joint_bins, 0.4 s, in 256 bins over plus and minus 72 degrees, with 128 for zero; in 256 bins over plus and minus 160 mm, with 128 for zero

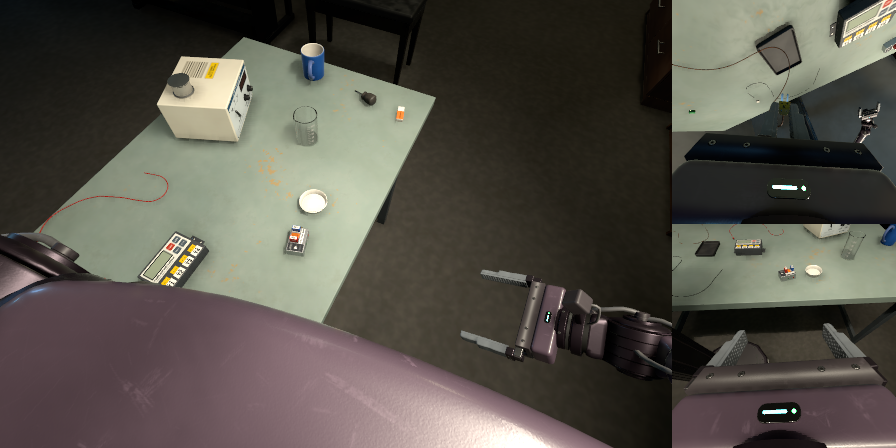R joints 56 79 -99 115 -19 25 -148, 359 -149 998, 12 83 -54, 99 -9 8, 110. L joints -4 75 -94 10 -4 112 -45, 27 691 1005, -9 -73 -67, 81 -44 38, 15. Torso joints 881. Base. Camera 114 27 1575, 46 18 -87, 37 -93 0

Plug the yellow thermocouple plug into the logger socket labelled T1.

130 129 126 129 128 128 129 255 128 129 129 130 129 128 129 0 108 128 128 128
